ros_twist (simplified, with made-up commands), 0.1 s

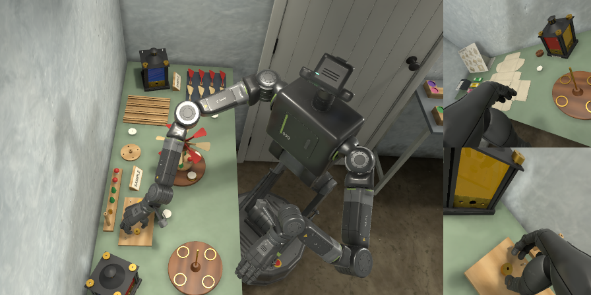R 655 -213 59, 0 0 -100, 93 -38 0, 36, tips 15 21 125, 24 72 125, 6 72 125, -10 41 66, -21 39 60. L 485 205 286, 0 0 -100, -100 0 0, 96, tips 15 12 123, 21 -106 124, 4 -106 125, -13 -107 122, -28 -104 102. Base. Camera 939 374 1521, -45 -37 -81, -74 67 10

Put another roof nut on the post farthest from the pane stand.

right_twist: {linear: {x: 0.001, y: -0.003, z: -0.062}, angular: {x: -0.09, y: -0.02, z: 0.09}}
right_gripper: {position: 0.036}
right_thumb: {thumb_x: 0.000, thumb_y: 0.000, thumb_z: 0.000}
right_index: {index_x: 0.000, index_y: 0.000, index_z: 0.000}
right_middle: {middle_x: 0.000, middle_y: 0.000, middle_z: 0.000}
right_ring: {ring_x: 0.000, ring_y: 0.000, ring_z: 0.000}
right_little: {little_x: 0.000, little_y: 0.000, little_z: 0.000}
left_twist: {linear: {x: 0.000, y: 0.000, z: 0.000}, angular: {x: 0.00, y: 0.00, z: 0.00}}
left_gripper: {position: 0.096}
left_thumb: {thumb_x: 0.000, thumb_y: 0.000, thumb_z: 0.000}
left_index: {index_x: 0.000, index_y: 0.000, index_z: 0.000}
left_middle: {middle_x: 0.000, middle_y: 0.000, middle_z: 0.000}
left_ring: {ring_x: 0.000, ring_y: 0.000, ring_z: 0.000}
left_little: {little_x: 0.000, little_y: 0.000, little_z: 0.000}
cmd_vel: {linear: {x: 0.000, y: 0.000}, angular: {z: 0.00}}
